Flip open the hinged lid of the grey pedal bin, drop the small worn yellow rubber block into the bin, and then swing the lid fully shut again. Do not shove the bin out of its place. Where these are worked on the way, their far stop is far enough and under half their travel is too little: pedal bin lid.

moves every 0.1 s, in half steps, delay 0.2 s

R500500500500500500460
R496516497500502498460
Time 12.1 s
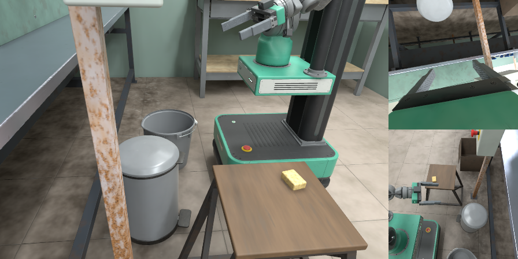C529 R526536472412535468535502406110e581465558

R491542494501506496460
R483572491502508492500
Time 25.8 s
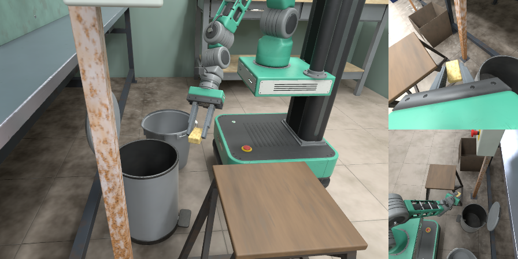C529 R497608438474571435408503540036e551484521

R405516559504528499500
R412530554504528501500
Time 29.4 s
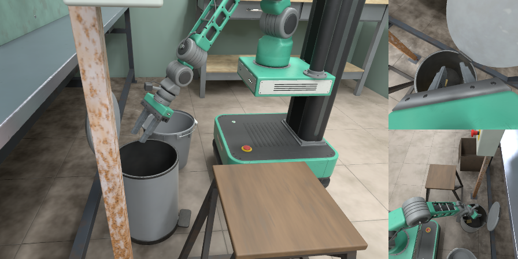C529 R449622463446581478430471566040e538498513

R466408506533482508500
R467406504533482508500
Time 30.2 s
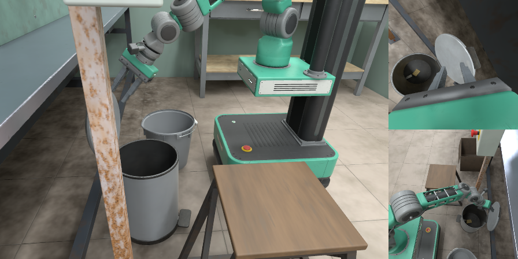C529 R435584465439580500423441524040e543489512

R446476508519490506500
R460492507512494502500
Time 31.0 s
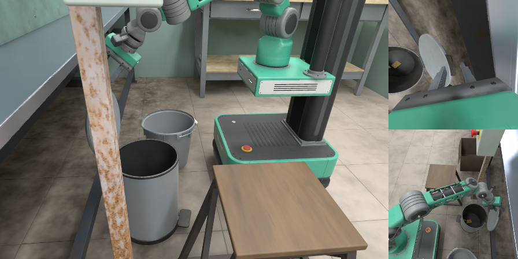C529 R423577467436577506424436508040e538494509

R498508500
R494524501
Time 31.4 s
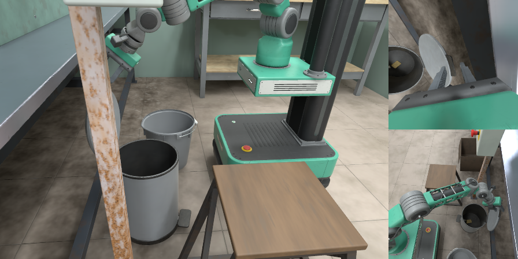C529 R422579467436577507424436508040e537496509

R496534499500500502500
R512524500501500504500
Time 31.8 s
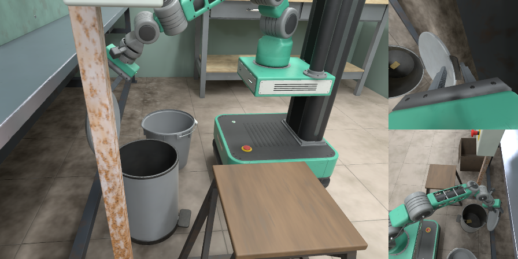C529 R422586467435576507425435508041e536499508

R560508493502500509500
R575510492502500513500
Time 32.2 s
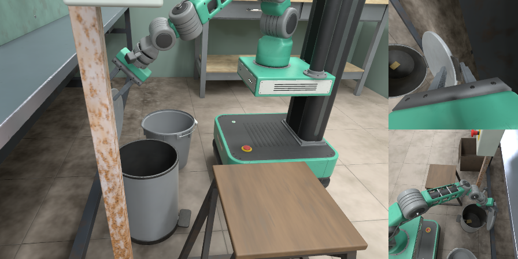C529 R433587465430571507430429507041e543493507

R587528490503500515500
R583536490501500515500
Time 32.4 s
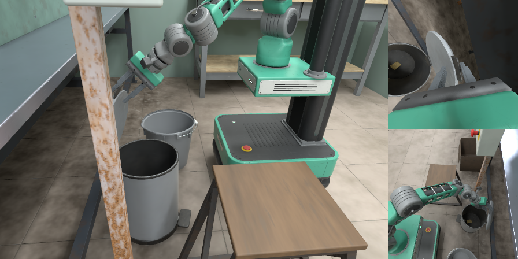C529 R443589464426566508434425507040e549491506

R581544491502500513500
R577552492502502509500
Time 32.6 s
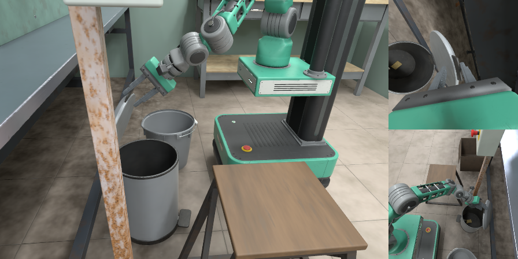C529 R451592463422562508438422506040e553491504

R577560492501502504500
R579570493501500504500
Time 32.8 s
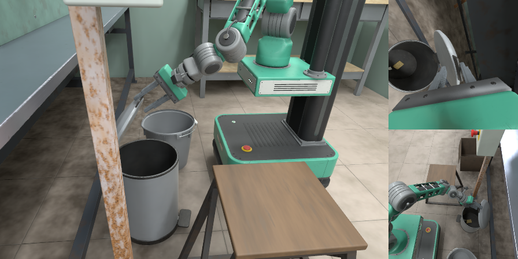C529 R460597463420559508441419506040e557494501

R579576493
R577586492501500504500
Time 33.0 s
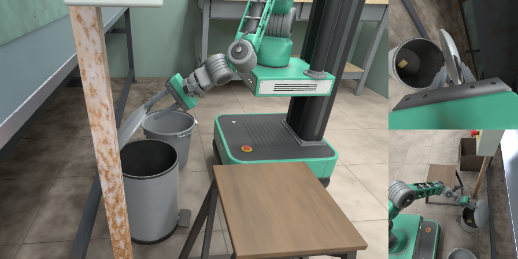C529 R468604462419558509443418506040e560497497

R567590492499500504500
R558598495501500504500
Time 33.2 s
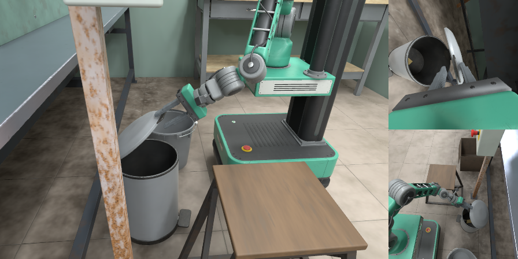C529 R476613461418557509444418506040e563503493

R545592497501500504500
R531580496
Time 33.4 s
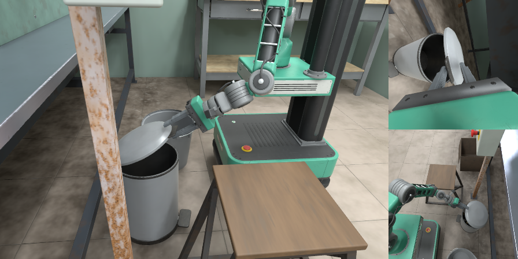C529 R482623460417555509445417506040e566511488

R519566498500500502500
R511558498
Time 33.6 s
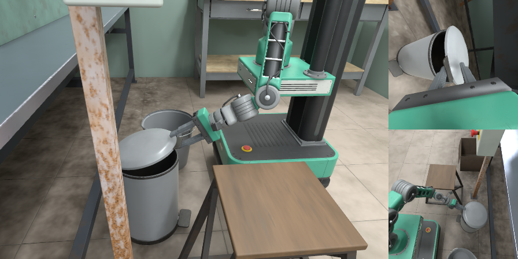C529 R486632460416554509446416505040e568519485

R506552499500498502500
R502542498
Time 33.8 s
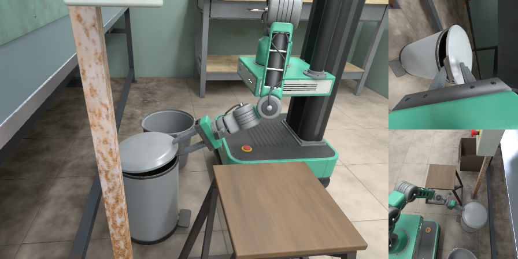C529 R487638460416553510447415506040e568525483

R502532500
R500522500
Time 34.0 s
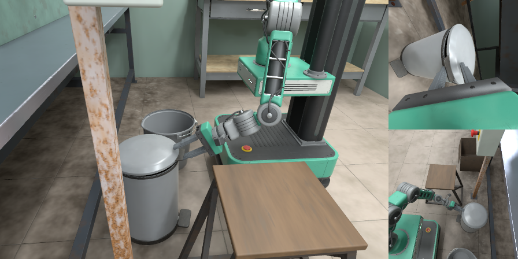C529 R487643460416553509448415505041e568529482

R500514500
hold
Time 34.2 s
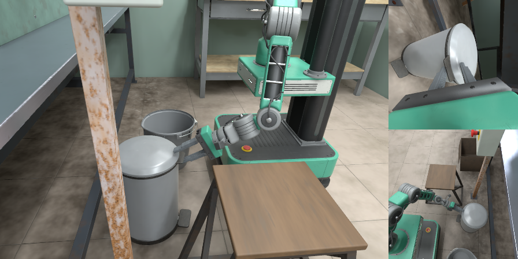C529 R487645460415553509448415505040e568532482

hold
R500500500
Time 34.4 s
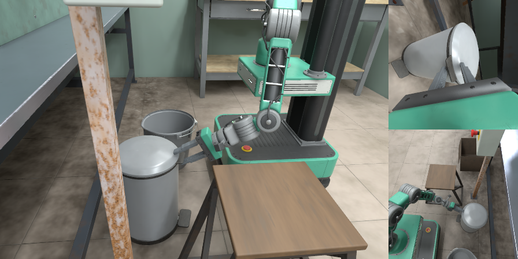C529 R487646460416553509447415505040e568532482

hold
R504500499500500500540
R521494498499502496500
R539482497498502489500
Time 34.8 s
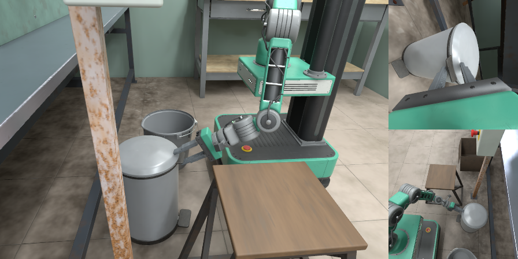C529 R487646460416553509447415505040e569532481

R538452495499500485500
R525422497498500481500
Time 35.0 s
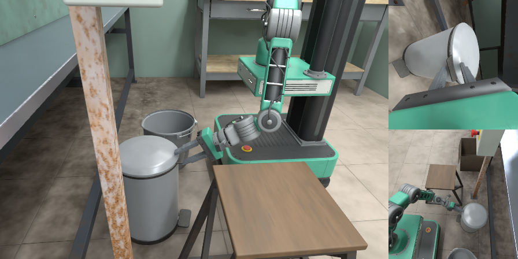C529 R490645460417554509446416506040e570529482

R515402499498500479500
R508398502499500482500
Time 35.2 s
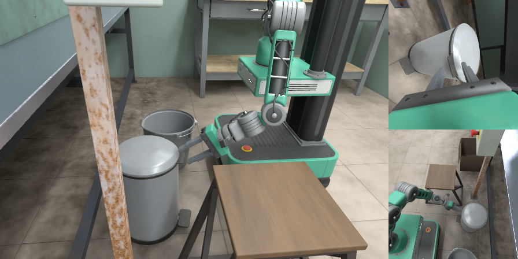C529 R494640459420559508441419506058e571518484

R504410501499502484500
R502428500498502487500
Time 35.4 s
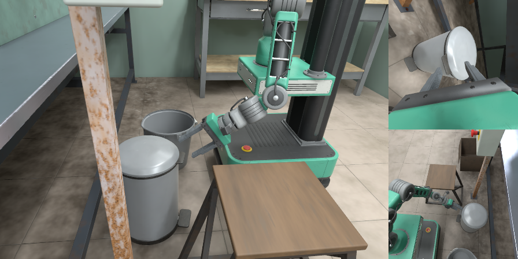C529 R495629459424565507436424507076e570505490

R502452500500502492500
R500474500
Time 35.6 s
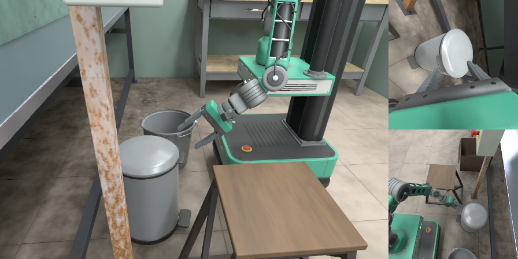C529 R496620459428569507432427508080e570497495

R500490500500500498500
R500496500500500498500
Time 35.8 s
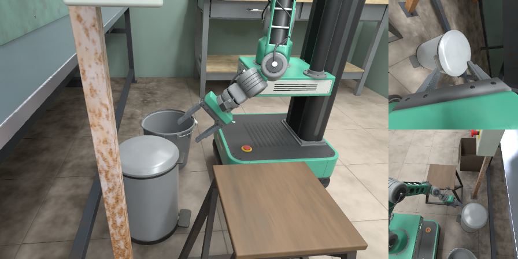C529 R496616459429570507430429508080e570495496

hold
hold
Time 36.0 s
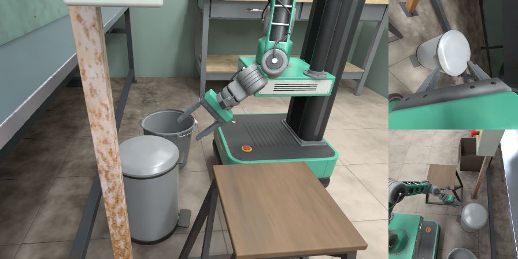C529 R496615459430571507430429508080e570494497

hold
hold
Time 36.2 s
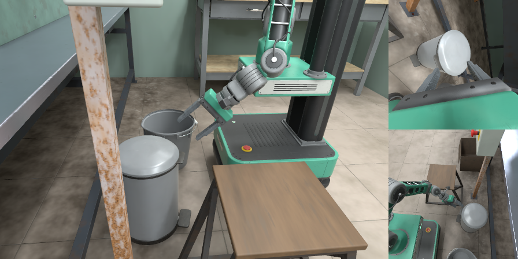C529 R496615459430571508429430508080e570494497

hold
hold
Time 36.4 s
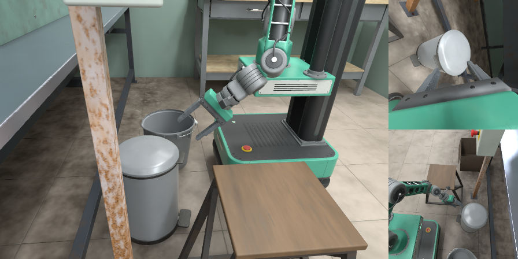C529 R496615459430571508429430508080e570494497

hold
hold
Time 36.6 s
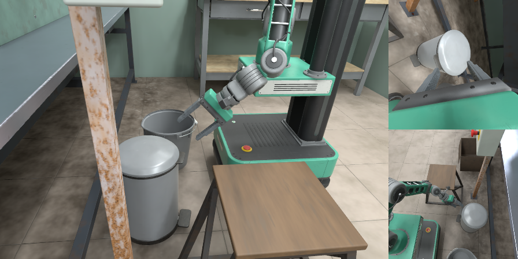C529 R496615459430571508429430508080e570494497

hold
hold
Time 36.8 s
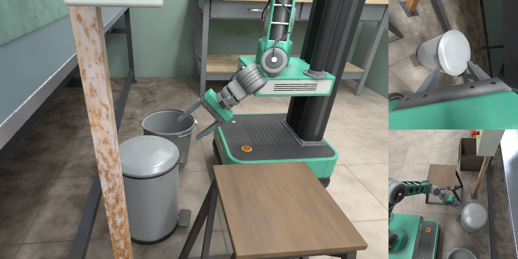C529 R496615459430571508429430508080e570494497

done
